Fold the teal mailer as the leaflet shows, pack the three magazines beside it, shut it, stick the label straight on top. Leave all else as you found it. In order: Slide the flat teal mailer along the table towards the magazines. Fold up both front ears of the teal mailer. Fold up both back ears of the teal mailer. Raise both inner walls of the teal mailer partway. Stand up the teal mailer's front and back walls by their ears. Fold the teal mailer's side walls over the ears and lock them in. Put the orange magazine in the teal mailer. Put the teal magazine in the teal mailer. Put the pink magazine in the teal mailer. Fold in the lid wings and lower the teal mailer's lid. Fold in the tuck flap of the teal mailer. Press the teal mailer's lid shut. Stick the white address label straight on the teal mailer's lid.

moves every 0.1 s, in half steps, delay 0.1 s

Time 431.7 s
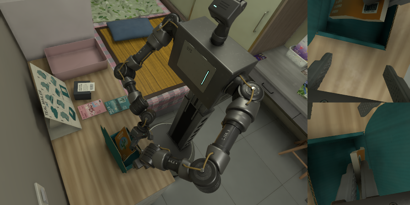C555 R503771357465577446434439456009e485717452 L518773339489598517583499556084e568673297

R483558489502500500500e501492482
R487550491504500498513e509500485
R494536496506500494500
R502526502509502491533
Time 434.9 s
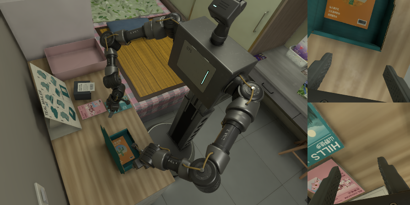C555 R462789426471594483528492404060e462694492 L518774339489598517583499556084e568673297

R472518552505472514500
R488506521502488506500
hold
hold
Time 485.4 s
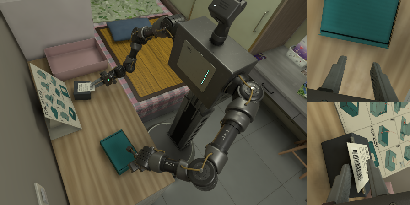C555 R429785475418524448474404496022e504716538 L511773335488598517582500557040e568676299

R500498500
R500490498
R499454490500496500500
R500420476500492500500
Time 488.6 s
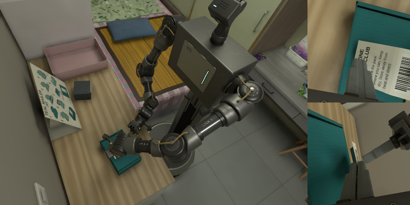C555 R494774367450524417479403485000e518742484 L478777354482595525581500559000e544683325

hold
L500498498
hold
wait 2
R504520502500498502500 L504518504
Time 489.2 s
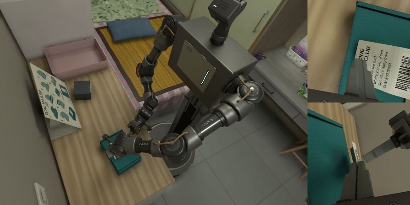C555 R494774367450524417479403485000e518742484 L478777353482595525581500559000e544682325

R508540507502498502500 L506536506
R509548509 L505544508
R510540507 L504538506
R508534505 L504532506
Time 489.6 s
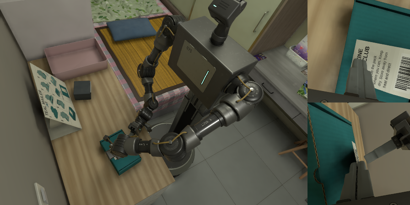C555 R495781368450524417480403484000e519742483 L479783355482595525581500559000e544686327

R506528504 L504526504
L502524504
L500522502
R500500500 L500514500498500500500
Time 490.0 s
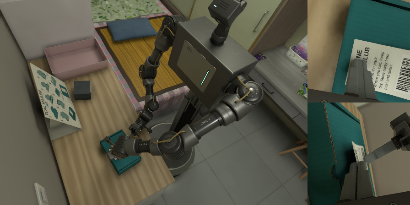C555 R496786369450524417480403484000e522743482 L479789355482595525581500559000e544690331

R500500500500500500514 L500508500
R500498500 L500498500
R500494500 L504488502
L525486516e515488465
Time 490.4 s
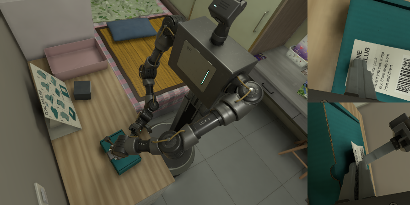C555 R496786369450524417480403484010e522743482 L479788356482595524581500559000e544690331

R504496502 L544492529e523496458
R515496517 L534510523e518508479
R529492536 L510518507
R542484557 L496506498
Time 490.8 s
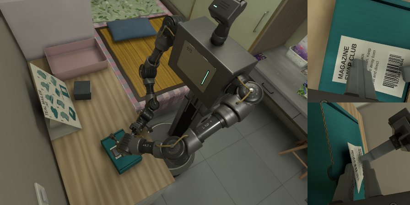C555 R498784371450524417480403484014e522743484 L485788359482595524581500559000e548690325

R545476574500500500540 L502488504
R520470586500500500540e492488584 L523486518
R487464591498500500540e467476588 L544494529
R467464592498500500540 L532512523
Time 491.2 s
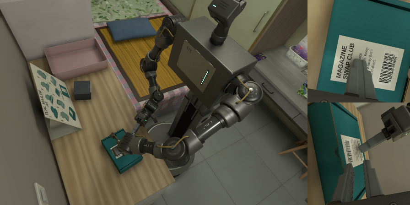C555 R504779386450525417479403484024e524742498 L488787362482595524581500559000e548690324

R461464593500500500539 L510520507
R463466585 L496508500
R468472572 L500488502
R483484543 L525486518
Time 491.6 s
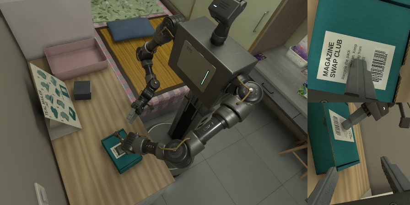C555 R497772404451525417479404484070e515734516 L490789364482595524581500559000e551691323

R495492516 L548494532
L538512523
L512520507
L498506498
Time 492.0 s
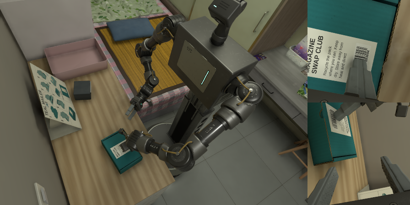C555 R495771408450524417479403484070e513731521 L497789368482595524581501559000e554693320

L496482498500500500540
L502452480498500498540e498462476
L511428459494500496540e499440462
L519426435492500493540
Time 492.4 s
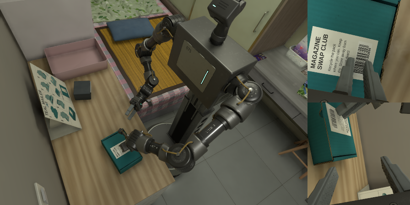C555 R495771408450524417479403484070e513731521 L497783365483596523581500559023e554690318

L524440422490500493540
L522452417492500493540
L519464429494500494540
L511480457496500496500
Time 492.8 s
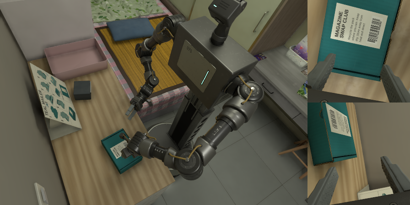C555 R495771408450524417479403484070e513731521 L501771350487597518581500559081e557679309

hold
hold
hold
L500500500
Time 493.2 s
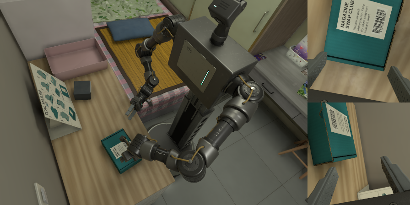C555 R495771408450524417479403484070e513731521 L502770346488598517581500559099e558676306

hold
R500500500
hold
hold
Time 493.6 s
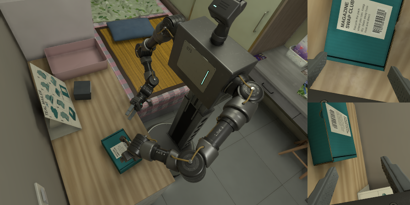C555 R495771408450524417479403484070e513731521 L503770346488598517581500559099e558676306

hold
hold
hold
hold
hold
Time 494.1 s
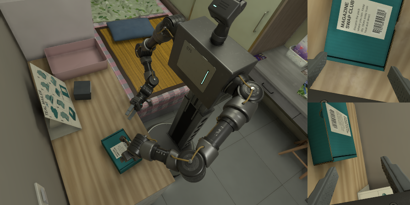C555 R495771408450524417479403484070e513731521 L502770346488598517581500559099e558676306

hold
hold
hold
hold
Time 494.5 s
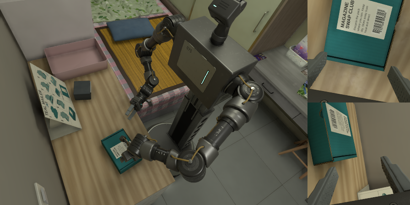C555 R495771408450524417479403484070e513731521 L502770346488598517581500559099e558676306

done
